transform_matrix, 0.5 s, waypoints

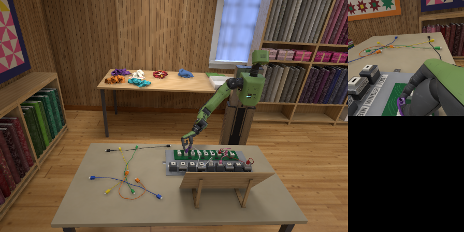R 613 -509 899, 64 3 -76, 8 -100 3, 1, tips 11 34 124, 19 55 126, 7 45 63, -10 44 55. Base. Camera 1810 -545 1801, -88 -5 -47, -9 99 6
matrix: 0.760 0.079 0.645 0.613 0.078 -0.997 0.030 -0.509 0.645 0.028 -0.764 0.899; gripper: 0.001; thumb: 0.011 0.034 0.124; index: 0.019 0.055 0.126; middle: 0.007 0.045 0.063; ring: -0.010 0.044 0.055
base: 0.000 0.000 0.000

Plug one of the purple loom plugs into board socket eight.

matrix: 0.761 0.078 0.644 0.608 0.077 -0.997 0.030 -0.507 0.644 0.027 -0.765 0.896; gripper: 0.000; thumb: 0.017 0.053 0.118; index: 0.020 0.036 0.118
